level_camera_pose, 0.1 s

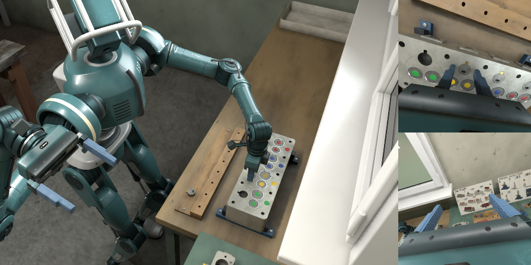R -191 554 410, 85 27 -45, -47 2 -88, 110. L 212 1020 807, 1 100 0, 36 -1 93, 44. Base. Camera 1142, 2 71 70, 100 -2 0
R452638352585527455453502412110 L553755452501600500536499593044 B500500500

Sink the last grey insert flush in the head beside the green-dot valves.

L549750452501600500533499594044
